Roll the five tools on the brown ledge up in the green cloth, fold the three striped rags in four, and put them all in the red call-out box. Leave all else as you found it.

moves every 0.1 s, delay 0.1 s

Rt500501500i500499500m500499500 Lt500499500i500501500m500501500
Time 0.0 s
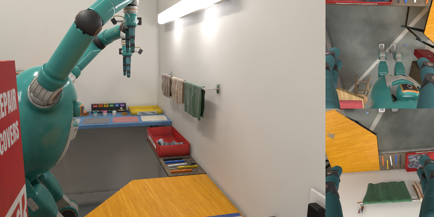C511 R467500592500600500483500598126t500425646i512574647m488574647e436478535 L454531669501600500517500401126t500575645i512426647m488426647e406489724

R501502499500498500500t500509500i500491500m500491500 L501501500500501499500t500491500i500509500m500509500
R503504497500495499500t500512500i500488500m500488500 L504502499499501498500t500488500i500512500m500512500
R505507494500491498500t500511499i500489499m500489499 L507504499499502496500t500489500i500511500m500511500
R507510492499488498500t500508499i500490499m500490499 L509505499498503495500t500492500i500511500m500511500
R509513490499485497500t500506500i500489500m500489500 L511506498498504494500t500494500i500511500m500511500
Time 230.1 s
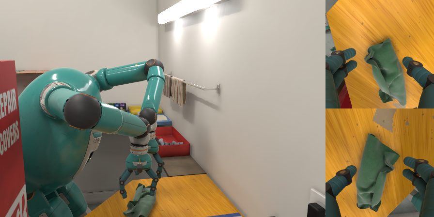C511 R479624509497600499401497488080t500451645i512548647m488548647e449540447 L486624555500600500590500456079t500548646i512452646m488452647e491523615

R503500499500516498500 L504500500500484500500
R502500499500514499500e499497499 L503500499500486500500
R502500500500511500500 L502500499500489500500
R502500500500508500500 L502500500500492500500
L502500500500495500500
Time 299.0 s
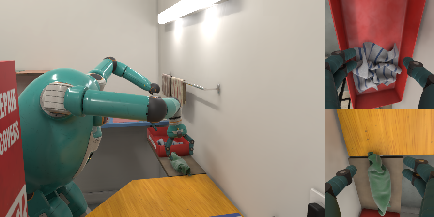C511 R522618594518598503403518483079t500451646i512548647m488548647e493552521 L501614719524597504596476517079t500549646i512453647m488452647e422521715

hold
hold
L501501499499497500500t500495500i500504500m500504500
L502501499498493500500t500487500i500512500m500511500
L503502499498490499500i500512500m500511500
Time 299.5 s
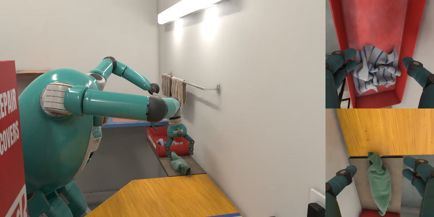C511 R522618594518598503403518483079t500451646i512548647m488548647e493552521 L501614720524597504595476518078t500548646i512453647m488453647e422521715

L504502498497487499500t500490500i500512500m500512500
L504503498496485499500t500489500i500512500m500512500
L505504498496483499500t500490500i500511500m500512500
L505504498496482499500t500494499i500504499m500504499
L505504498496483499500t500497500i500503500m500503500
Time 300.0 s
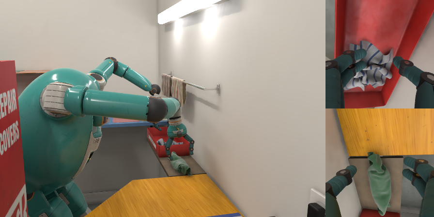C511 R522618594518598503403518483079t500451646i512548647m488548647e493552521 L503616719524597504587476543041t500530646i512471647m488470647e424522715

L506504498496483499500t500494498i500504499m500504499
L506505498496482499500t500489497i500509498m500509498
L506505498496482499500t500497500i500502500m500502500
L506505498495483498500t500504502i500498501
L506505498495483498500t500506502m500497501
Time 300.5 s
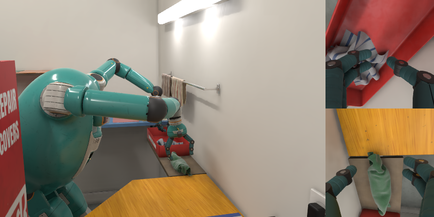C511 R522618594518598503403518483079t500451646i512548647m488548647e493552521 L506618718525597505567479571024t500520644i512479645m488478646e428524715

L506506498496482499500
L507506498496482499500
L507506498496483499500t500501500
L507507497495483499500
L507507498495483499500
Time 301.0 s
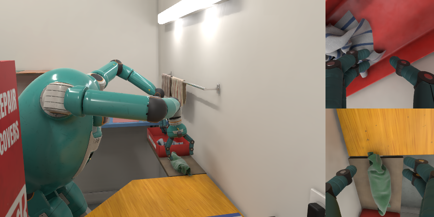C511 R522618594518598503403518483079t500451646i512548647m488548647e493552521 L509621717526596505542484589033t500526646i512475647m488475646e431526714

L508508498496483499500
L508508498496483499500
L508508498496482498500
L508509498495483498500
L508509498496484499500
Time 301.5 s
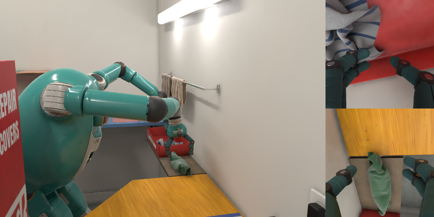C511 R522618594518598503403518483079t500451646i512548647m488548647e493552521 L514625716526596505511492599034t500526646i512475647m488475646e436529714

L507508498496486499500
L506505498497489499500e508500497
L504504498498492500500e507501498
Le503501499
L499502501500499500500
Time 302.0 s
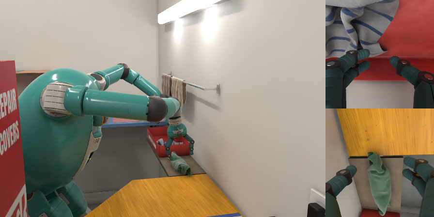C511 R522618594518598503403518483079t500451646i512548647m488548647e493552521 L518629715527596505483500599034t500526646i512475647m488475646e440531713

hold
hold
L503503498500500501500
L507507496500500502500
L507510495500500502500
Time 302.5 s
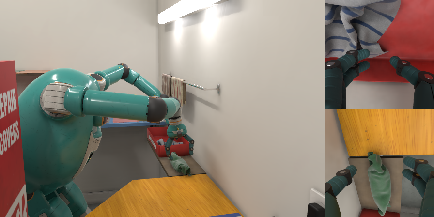C511 R522618594518598503403518483079t500451646i512548647m488548647e493552521 L518630715527596505482500598034t500526646i512475647m488475646e441532713

L506510496499500502500
L505510498499500502500
L504510499500500502500
L503511499500500502500
L502510501500500502500
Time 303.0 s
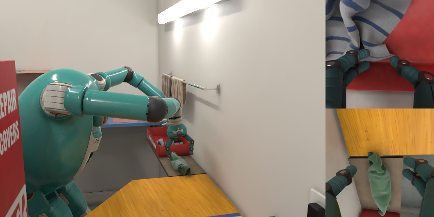C511 R522618594518598503403518483079t500451646i512548647m488548647e493553521 L521636713523597504482500598034t500526646i512475647m488475646e447536711

L501506501
L500502500
hold
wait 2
L500501500
L500503500
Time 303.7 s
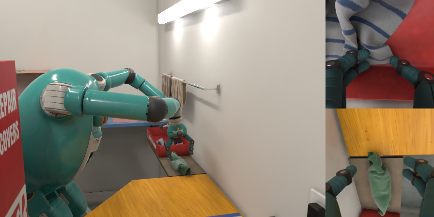C511 R522618594518598503403518483079t500451646i512548647m488548647e493553521 L522638713521598504482500598034t500526646i512475647m488475646e449538710

L500504500
L500504500
L500505501
L500500500
Li500498501
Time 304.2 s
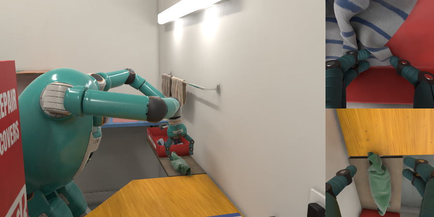C511 R522618593518598503403518483079t500451646i512548647m488548647e493552521 L522639713521598503482500598033t500526646i512476646m488475646e450539710

hold
hold
Li500499501
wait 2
L499501501500500501500
L499502501499500503500
L498502500499500504500i500499500
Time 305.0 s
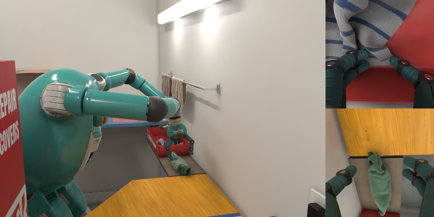C511 R522618593518598503403518483079t500451646i512548647m488548647e493553521 L521639713520598503482500598034t500526646i512475647m488475646e449538710

L496503499500501505500
L495503499500500506500
L495503500499500506500i500498501
L495503500499500506500
L495503500500500505500
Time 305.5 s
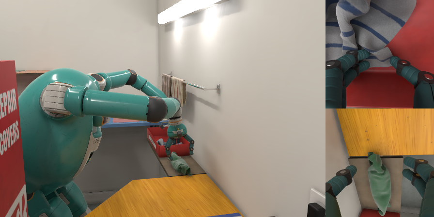C511 R522618593518598503403518483079t500451646i512548647m488548647e493553521 L519640713511599501482501598034t500526646i512476646m488475646e452540709

L496503499500500504500
L497503500500500503500i500498501
L498503500500501502500i500497501
hold
L498503500500500501500
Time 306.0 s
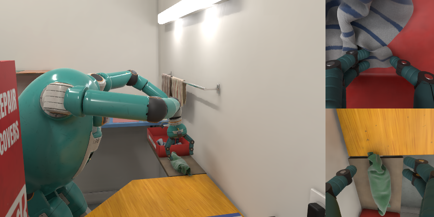C511 R522618593518598503403518483079t500451646i512548647m488548647e493553521 L518640713505600501483500599034t500526646i512475646m488475646e453541708

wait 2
Lt500496500i500503501m500504500
Lt500489500i500511500m500511500
Lt500493498i500505499m500505499
Lt500486495i500512497m500511497
Lt500481492i500515495m500515495
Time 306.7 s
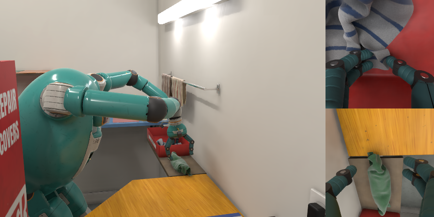C511 R522618593518598503403518483079t500451646i512548647m488548647e493553521 L518640712505600501483500598019t500518645i512481646m488482646e453541708

Lm500513496
Li500509497m500509497
L500501500t500494498i500506498m500506498
L500502500t500496499i500505499m500504499
L500503500t500498500i500503500m500503500
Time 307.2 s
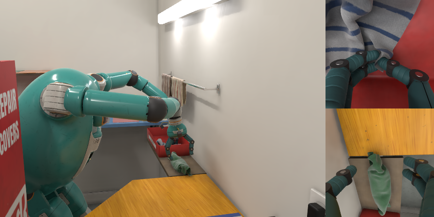C511 R522618593518598503403518483079t500451646i512548647m488548647e493552521 L518641713505600501483500598000t500505641i512491643m488492644e453541708

Lt500500501i500502500m500501500
Lt500501502i500500501m500500501
Lt500503502i500499501m500499501
Lt500503502i500498502m500498501
hold
Lt500503502i500497502m500497502
Lt500504502m500497502
L500501500t500502501m500498501
L500502500t500495498i500503500m500503499
L500503501t500488494i500509497m500509496
Lt500484492i500512496m500512495
hold
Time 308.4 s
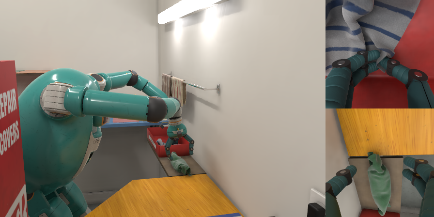C511 R522618594518598503403518483079t500451646i512548647m488548647e493553521 L518640712505600501483500598000t500507643i512492644m488492645e453541708

hold
Lt500485492i500511495m500511495
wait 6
L499500500
L498497500500500499500
L498492500501500498500
L498488500501500498500
L497487499500500498500
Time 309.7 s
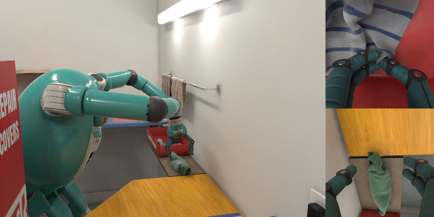C511 R522618594518598503403518483079t500451646i512548647m488548647e493553521 L517640713506600501483500598000t500506643i512493644m488494644e452540709

L497487499500500497500
L497486500501500497500
L496486499500500497500
L496486498500500497500
L495486498500500497500
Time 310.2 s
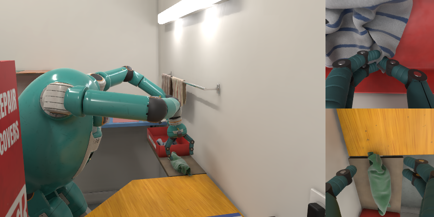C511 R522618594518598503403518483079t500451646i512548647m488548647e493552521 L516632712511599502483500599000t500506643i512493644m488494644e446534711

L495486497501500498500
L495487497501500498500
L495487496500500497500
L495487496500500497500
L495488496500500498500
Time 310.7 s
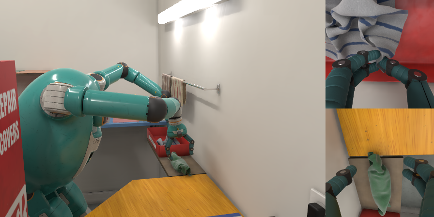C511 R522618593518598503403518483079t500451646i512548647m488548647e493553521 L513624711517599503483500598000t500506643i512493644m488494644e439529713

L495490497500500498500
L496492497500500498500
L497494498
L499497499
hold
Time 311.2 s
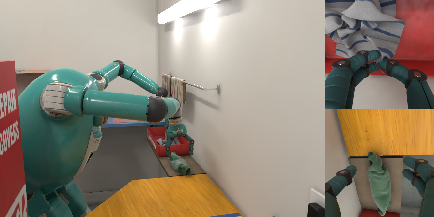C511 R522618594518598503403518483079t500451646i512548647m488548647e493553521 L511619709520598503483500598000t500506643i512493644m488494644e434526714

hold
hold
hold
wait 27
R500499498 L498497500501502499500
R500499496501500500500 L497494499502504498500
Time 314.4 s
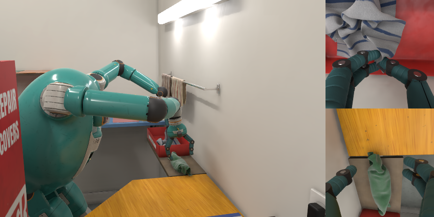C511 R522618594518598503403518483079t500451646i512548647m488548647e493553521 L511619709520598503483500598000t500506643i512493644m488494644e434526714

R500499494502500501500 L496490498502506498500
R500499492502500501500 L495487498503508498500
R499498491502500501500 L494484498503509498500
R499497490502500501500 L493483496503510498500
R500497489502500501500 L492482496504511498500
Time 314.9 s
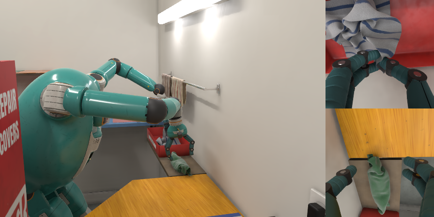C511 R522617590517598506403517483079t500451646i512548647m488548647e493553516 L508613708524597505495496600000t500506643i512493644m488494644e428523714

R499497489503500502500 L493482496504511498500
R499497488503500502500 L493482495503511498500
R499497488502500501500 L493481494503511498500
R499497488502500501500 L493480494504510497500
R499497488502500501500 L493480495504510497500
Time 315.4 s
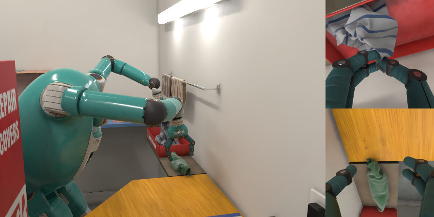C511 R521616584514598510403516484079t500451646i512548647m488548647e492553507 L504602705530595507515488598000t500506643i512493644m488494644e419519714

R499496487503500501500 L494480495504511498500
R499496487503500502500 L494480494503511498500e484499499
R499497487502500502500 L494479493503511498500
R499497487502500501500 L494479494503511498500
R498496487504500501500 L494478494504510499500
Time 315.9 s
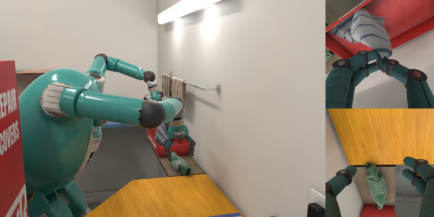C511 R520614577512598515402514484079t500451646i512548647m488548647e490553498 L501591702536593507534480592000t500506643i512493644m488494644e410517713

R498496486505500502500 L494477493504510501500
R499496484505500503500 L495474492504511501500
R499495484505500502500 L495473491503511501500i500512495
R498495483506500502500 L495472491503511502500
R498495483506500502500 L495472491504511502500
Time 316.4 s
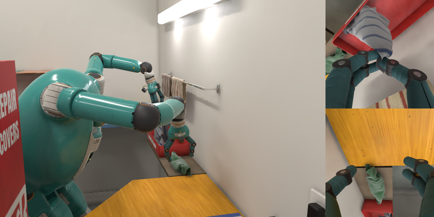C511 R520611569509597523402513486079t500451646i512548647m488548647e486553487 L498578698537593506551474582000t500506643i512493644m488494644e404516712

R498495483505499502500 L495472490504511501500
R498496483505499502500 L495472489504511501500e502503501
R498495483506500502500 L496472488504511502500e503504503
R498495483505500502500 L497474488504511502500
R498495484505500502500 L496477487504511502500
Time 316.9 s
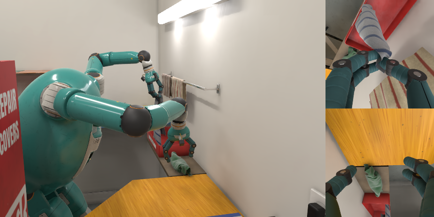C511 R518608560505594533402511486079t500451646i512548647m488548647e480553475 L495562693536593506568470567000t500506643i512493644m488494644e404516713

R498495485506500503500 L496478486504510501500
R498495485506500502500 L496481485503510501500
R498495485505500502500 L497484485503511502500
R498495486505500502500 L498486483501510501500
R499495488505500502500 L498488482498508501500
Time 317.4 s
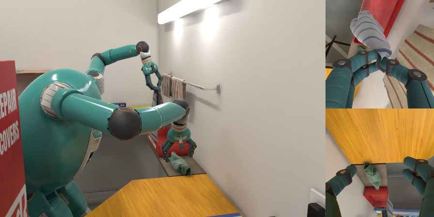C511 R517606552502590543401508487079t500451646i512548647m488548647e473553466 L493551685534594506580467550000t500506643i512493645m488494644e408516713

R500497492 L498493488
L500497496499501500500
hold
R500500501501500500500
hold
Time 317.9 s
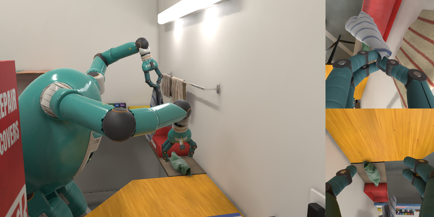C511 R517604549500589547401507487079t500451646i512548647m488548647e470553463 L492548680534594502584469544000t500506643i512493645m488494644e411516713

hold
hold
R499500499 L500500498500501500500
R499498494502501501500 L499495488499504500500
R499496489504501502500 L498490477498506500500
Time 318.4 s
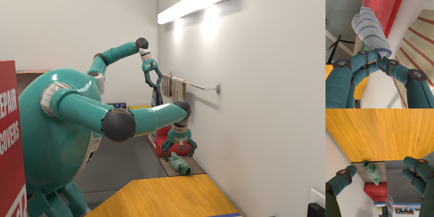C511 R516604549500588547401507487079t500451646i512548647m488548647e470553463 L492548679534594502584469544000t500506643i512493645m488494644e411516713

R499495486505501503500 L499489470498507500500
R499494486506501503500 L499489467497508501500
R499495487506500502500 L500490465497509501500
R499495487506500502500 L501491464497508500500
R499495488506501502500e490496491 L501492463497508500500
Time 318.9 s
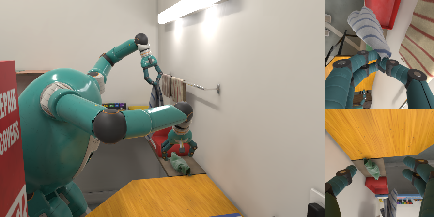C511 R516601542497583555401504489079t500451646i512548647m488548647e464553457 L491542663533594493590471533000t500506643i512493645m488494644e421516713

R499495490505501502500 L501493463497508501500
R499495491505501502500 L502494463497508501500
R499496492506501502500 L504496464497508500500e528495491
R499497493506501502500 L505498465496507500500
R498498495505501502500 L505499467496506500500
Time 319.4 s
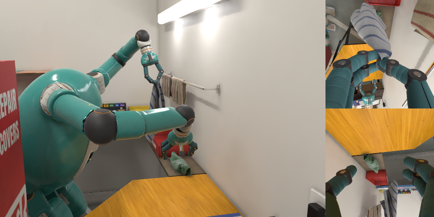C511 R515598537495577564400502491079t500451646i512548647m488548647e459552453 L493539643531594483594473521000t500506643i512493645m488494644e437515709

R498499497 L505500468496504501500
R499499498503500500500 L506500468496502501500
R499498498503501500500 L506500468495501500500
R499498497503501501500 L506501468495501500500
R498498497503501500500 L506501468496501501500
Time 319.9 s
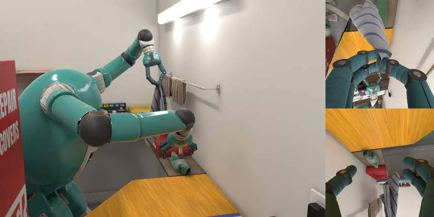C511 R514597535495572569400500493079t500451646i512548647m488548647e456553451 L496539625529592474595475517000t500506643i512493645m488494644e452514703

R498498497503501500500 L506501468496501501500
L506501468496501500500
R499499498502500500500 L505502468496501500500
R499499498503501500500 L505502468495500501500
R499499498503501500500 L506503467495501501500
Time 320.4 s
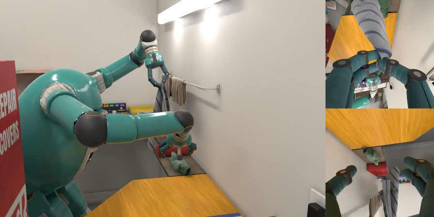C511 R513596534496569572400500494079t500451646i512548647m488548647e454553450 L499539607527590467596478517000t500506643i512493645m488494644e465513693

R499499499503501500500 L506504468496501500500
R499499499503501501500 L506504468496501500500e517498479
R499499499503501501500 L506504467496501500500
R499500499503501500500 L505505468495501500500
R499500499 L505506470495500500500
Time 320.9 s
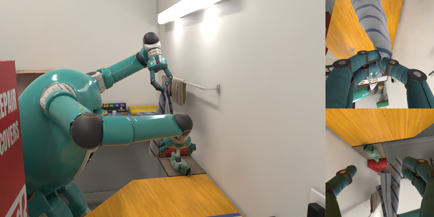C511 R513596533497565576400500496079t500451646i512548647m488548647e452553449 L502541589525588460597480517000t500506643i512493645m488494644e475513682

R499500499502500500500 L505506474496500501500
R500499500502500500500 L504505480
R500500500 L503503485498501500500
L501501492
hold
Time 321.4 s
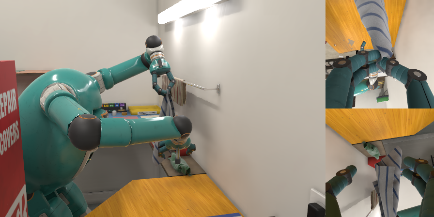C511 R512596533497562578400500496079t500451646i512548647m488548647e451554448 L504544576524586454597482517000t500506643i512493645m488494644e482515674

hold
hold
hold
hold
hold
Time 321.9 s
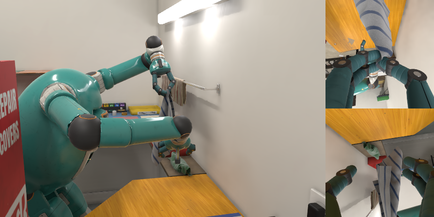C511 R512596533497562578400500496079t500451646i512548647m488548647e451554448 L504544575524585453597482517000t500506643i512493645m488494644e482515673

hold
hold
hold
hold
hold
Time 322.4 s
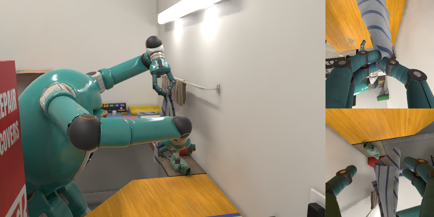C511 R512596533497562578400500496079t500451646i512548647m488548647e451554448 L504544575524585453597482517000t500506643i512493645m488494644e482515673

hold
hold
hold
hold
hold
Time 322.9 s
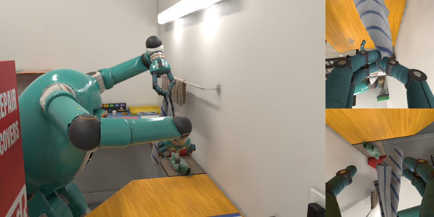C511 R512596533497562578400500496079t500451646i512548647m488548647e451554448 L504544575524585453597482517000t500506643i512493645m488494644e482515673

hold
hold
hold
hold
hold
